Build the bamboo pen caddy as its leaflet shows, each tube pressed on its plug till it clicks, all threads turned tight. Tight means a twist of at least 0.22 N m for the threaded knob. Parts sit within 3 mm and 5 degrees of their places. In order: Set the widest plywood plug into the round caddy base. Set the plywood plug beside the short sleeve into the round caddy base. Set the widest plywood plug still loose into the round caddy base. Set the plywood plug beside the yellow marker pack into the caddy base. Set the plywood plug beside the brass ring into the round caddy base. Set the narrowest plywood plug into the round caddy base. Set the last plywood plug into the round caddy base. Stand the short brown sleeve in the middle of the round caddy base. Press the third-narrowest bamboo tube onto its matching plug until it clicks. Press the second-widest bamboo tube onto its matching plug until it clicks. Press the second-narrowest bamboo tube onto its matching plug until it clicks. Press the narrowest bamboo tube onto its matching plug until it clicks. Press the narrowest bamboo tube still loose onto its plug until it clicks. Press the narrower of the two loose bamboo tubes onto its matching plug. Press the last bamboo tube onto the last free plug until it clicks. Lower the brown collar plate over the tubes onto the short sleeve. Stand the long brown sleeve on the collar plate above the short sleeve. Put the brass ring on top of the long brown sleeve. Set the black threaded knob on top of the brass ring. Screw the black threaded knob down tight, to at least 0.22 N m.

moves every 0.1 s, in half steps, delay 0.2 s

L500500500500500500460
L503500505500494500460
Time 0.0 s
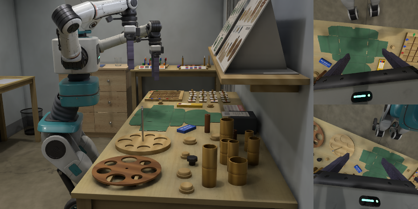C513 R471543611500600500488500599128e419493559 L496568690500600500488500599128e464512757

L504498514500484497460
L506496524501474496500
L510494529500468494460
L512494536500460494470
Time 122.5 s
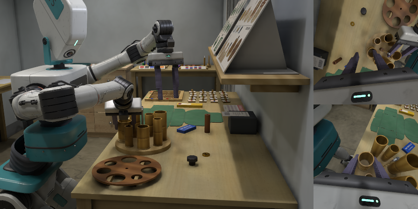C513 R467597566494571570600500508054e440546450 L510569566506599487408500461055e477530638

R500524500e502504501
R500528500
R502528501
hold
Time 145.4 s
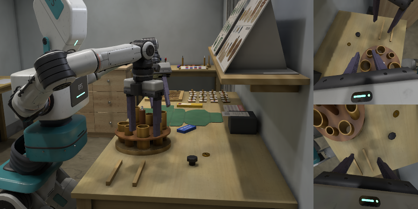C513 R489585510500600499580500440091e437526457 L505575554517582445404500470048e472533661

L575558464500492497500
L573562463500492497500
L572564461500492500500
L568560463500492500500
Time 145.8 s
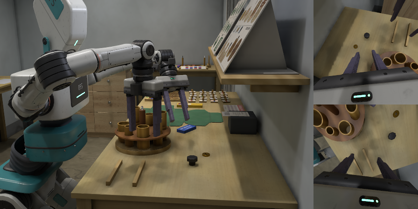C513 R489585510500600499580499440091e437526457 L523587546520582446406500465048e478539650

L561556465500492497500
L547544472500494497500
L534532482498496499500
L519516490498496499500
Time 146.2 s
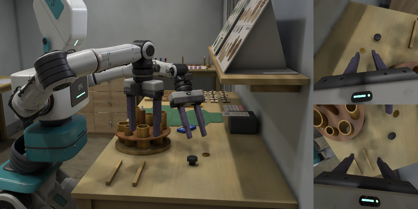C513 R489585510500600499580500440091e437527457 L537601538522582447408499460048e482547636

L507506495
hold
hold
hold
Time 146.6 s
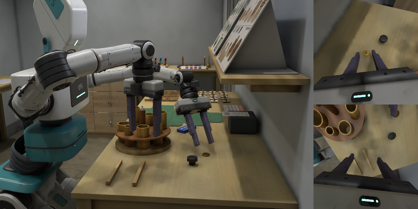C513 R489585510500600499580500440091e437527457 L542605535524582448409500458048e482550631

hold
L502508494
L505520488
L506528484
L507528482
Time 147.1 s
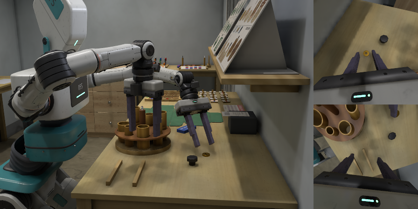C513 R489585510500600499580500440091e437527457 L542607534524582448409500458048e482551631

L506522484
L505516491
hold
L501502498
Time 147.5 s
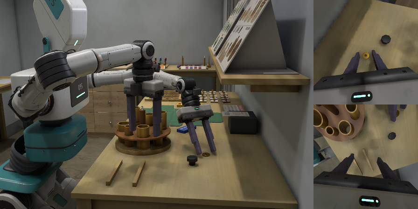C513 R489585510500600499580500440091e437527457 L544612531524582448409500458048e483554627

L498500499500500500467
L500500500
hold
hold
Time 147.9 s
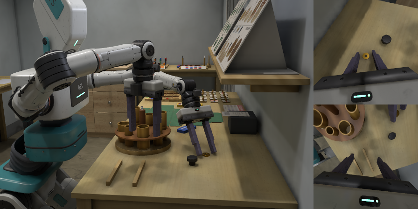C513 R489585510500600499580500440091e437527457 L544613530524582448409500458048e483555626

hold
hold
L498498499
L497486500
L495470503
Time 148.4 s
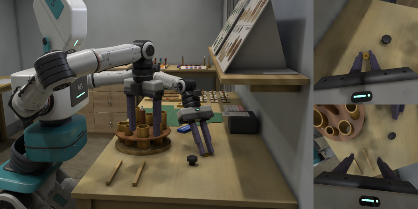C513 R489585510500600499580500440091e437527457 L544613531524582448409500458025e483555626

L476452513
L454442524
L439436532
L431438536
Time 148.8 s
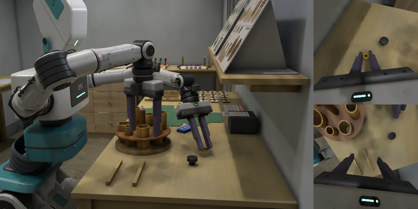C513 R489586510500600499580500440091e437527457 L541607532524582448409500458025e482551629

L429440537
L428440536e478450554
L427440537
L427442537502500501500
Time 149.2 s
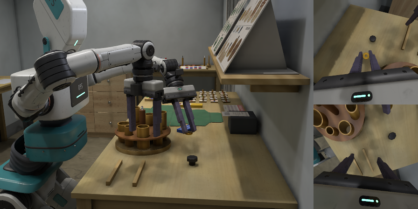C513 R489585510500600499580500440091e437527457 L527593539525581447409500458025e480540643

L424446538
L421450538
L420452539
L420456539
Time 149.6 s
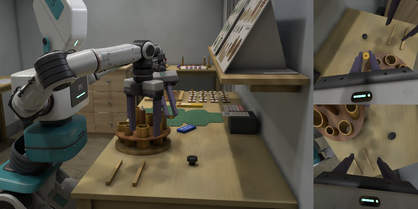C513 R489585510500600499580500440091e437527457 L511580547525581448409501458025e473531655

L423462535
L432472531
L451492524
L470510514e489496517
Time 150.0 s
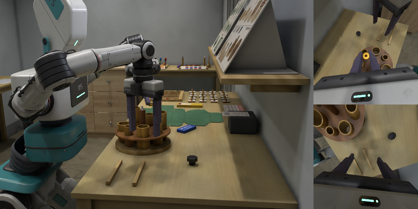C513 R489585510500600499580500440091e437527457 L493570556525581448409501458025e466525665

L488514505
L496508502502502501500
L500502500
hold
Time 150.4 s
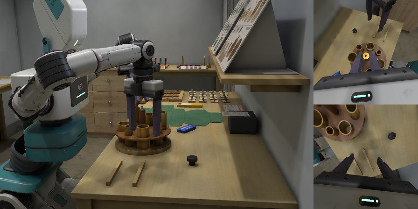C513 R489585510500600499580500440091e437527457 L486571559525582448409500458025e463524669

hold
hold
L498506499498500499500
L500510497496500499500
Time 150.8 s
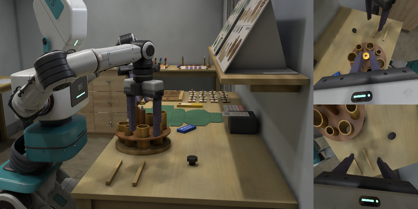C513 R489585510500600499580500440091e437527457 L486571559524582448409500458025e464524668

L501510498
L500510500
L500512500
L500514500
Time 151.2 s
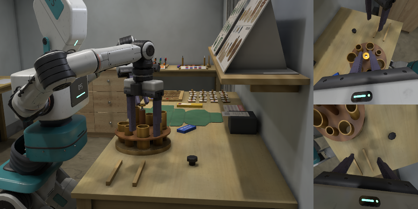C513 R489585510500600499580500440091e437527457 L486573559524581447409500458025e464526669

hold
L500502500
hold
hold
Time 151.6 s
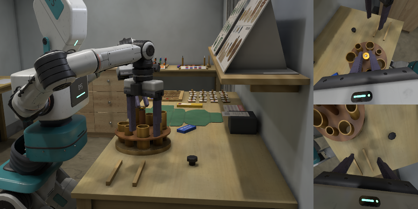C513 R489585510500600499580500440091e437527457 L486575559524581447409500458025e464526669

R518506500500498500500 L500506500
R540514502500494500500e521500518 L500512500500500500510
R564524504500490500500e535502530
R583528504500488500464
R591532504500486500500
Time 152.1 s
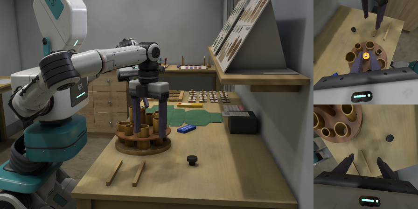C513 R495588510500600499582500442091e440527459 L486576559524581447409500458025e464527670

R594532503501486498500
R593530505501486498500
R586530504500486497500 L499498502
R566524503500490497500 L498490509
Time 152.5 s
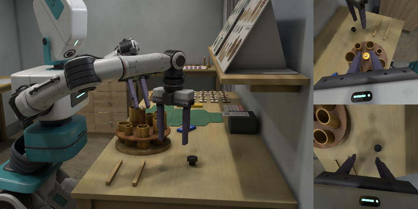C513 R515594511499600500587501451066e452531469 L486576559524581447409500458035e464527670

R546516502500494497500 L493480518498502499500
R527506502500496497500 L490480528495512496500
R512502502 L489488538488526495500
L489498543483536496500
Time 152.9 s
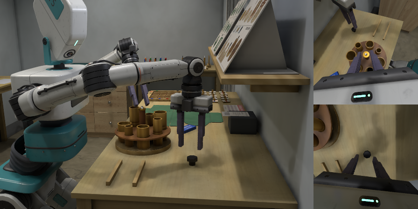C513 R528599512499600500590501457055e460536479 L485574561524580446408500460035e463527672

L488504548480542496522
L487506552480546496500
L486506554480546499500
L487510549479544500500
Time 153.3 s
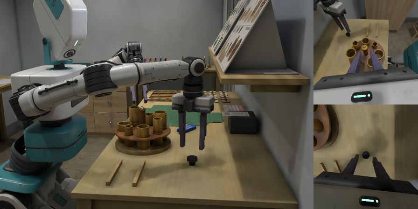C513 R529599512500600500590500457055e461536480 L482573572509571431401500487035e457541687

L488516545482540500500
L492518535486532501500e488528511
L493516523490524502500e496516505
L497510513e500508500
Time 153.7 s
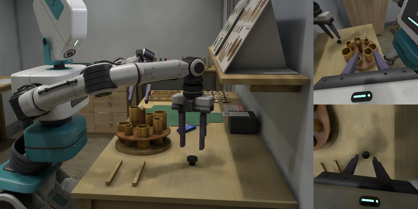C513 R529599512500600500590500457055e461536480 L479576582486560421402500518057e449555696

L499504504500504500500
hold
hold
L500500500500500500500
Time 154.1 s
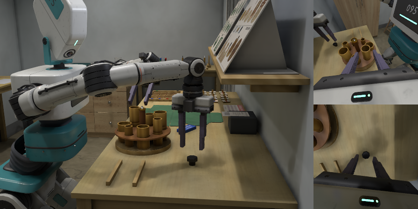C513 R529599512500600500590500457055e461536480 L479577585479557421403500526057e449557696

hold
R500502500
R500516500
R500534500
R500546500
R500548500
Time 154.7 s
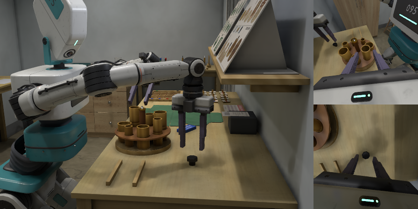C513 R529600512500600500590500457055e461537480 L479577585479557421403500526057e449557696

R500538500
R500526500
R500512500
hold
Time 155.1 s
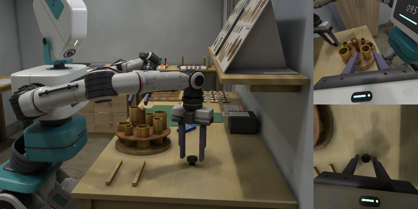C513 R529610512500600500590500457055e462541479 L479577585479557421403500526057e449557696

hold
R500500500500500500467
hold
hold
hold
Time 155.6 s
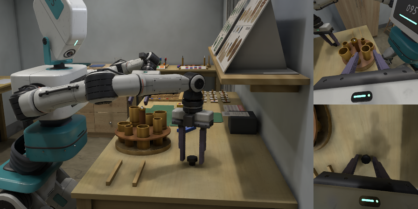C513 R529612512500600500590500457055e462541478 L479577585479557421403500526057e449557696

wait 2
R500498500
R499486502
R495470506
R479452522e490468502
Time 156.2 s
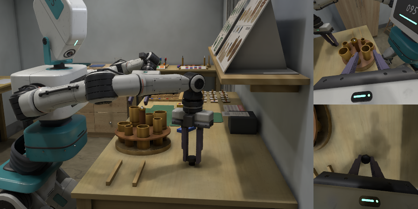C513 R529611512500600500590500457034e462541478 L479577585479557421403500526057e449557696

R465440538
R453438549
R447438557 L500500500
R445440559
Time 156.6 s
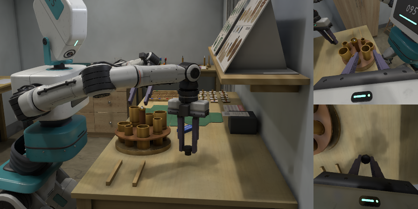C513 R524602517500600500590500457034e460535478 L479578585479557421403500526057e449557696

R444440560
R444442560
R444442563
R443446564
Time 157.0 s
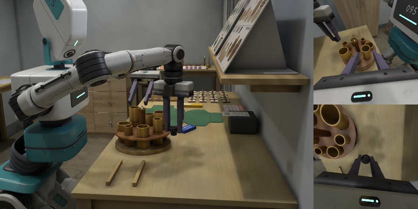C513 R512588529500600500590499457034e456527479 L479577585479557421404500526057e449557696

R443450564e488460529
R442452566
R443454567
R447462563
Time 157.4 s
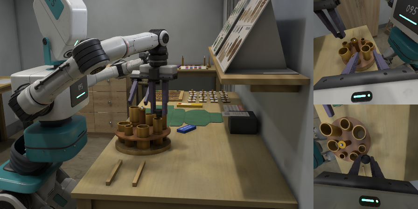C513 R500576543500600500590500457034e454519485 L479577585478557421403500526057e449557696

R452470557
R465492541
R479510524
R491514511
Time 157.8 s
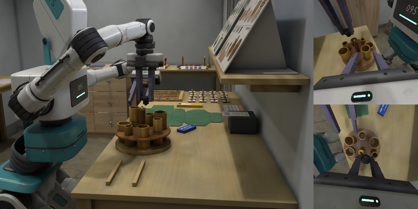C513 R488568557500600500590500457034e452512492 L479578585479557421403500526057e449557696

hold
hold
R501500498
hold
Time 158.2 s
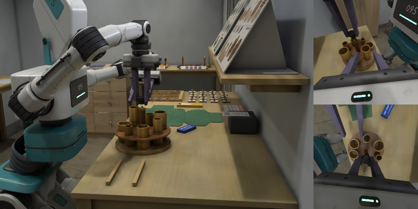C513 R485569561500600500590500457034e452512494 L479578585479557421403500526057e449557696

hold
R500506500
R500512500
R500512500
R500508500
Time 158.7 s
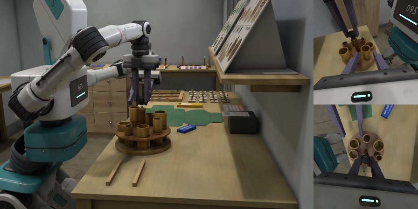C513 R485570561500600500590500457034e453512494 L479577585479557421403500526057e449557696

R500508500
R500508500
R501506498
hold
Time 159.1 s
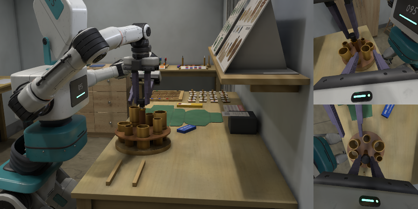C513 R485572561500600500590500457034e453513493 L479577585479557421403500526057e449557696

hold
R501502498500530500500 L496512483
R501502498500562500500e486480504 L489524467
R500502497500582500500 L488532456
R500502497500592500500 L487534453
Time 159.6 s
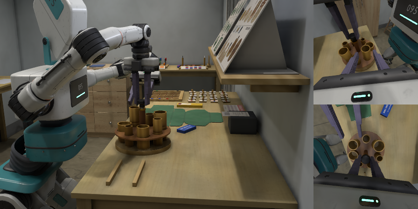C513 R485573561500600500586500449034e453513493 L478578583479557421403500526057e450557696

R500502497500596500500 L488530461
R500502497500598500500e476472513 L492520472500500500482
R501502498500598500500
R500502500500598500500 L498502496
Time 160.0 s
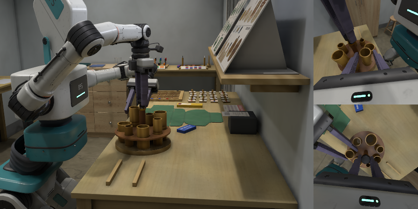C513 R485573561500600500536500407034e449508495 L475586574478557421404500526057e454559692

R500504500500598500500
R498504499500596500500
R498504499500596500500e472474524
R500504500499598502500
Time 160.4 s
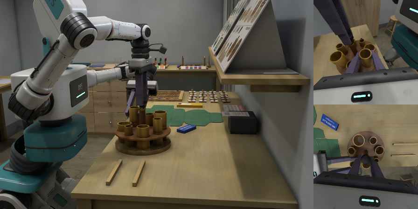C513 R485573561500600500463500407034e443502498 L475587572478557421404500526042e455559691

R500504500500598500500
R501502498500594500500e486488514
R501504498499586502500
R500504500500572500510
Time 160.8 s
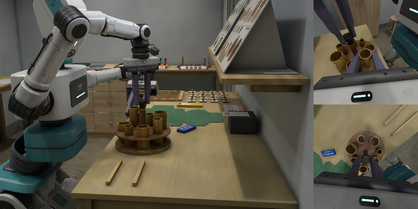C513 R485573561500600501410500456034e437497503 L475587572478557421404500526042e455559691

R500504500500542500500
R501502498499514502500
hold
R500502500
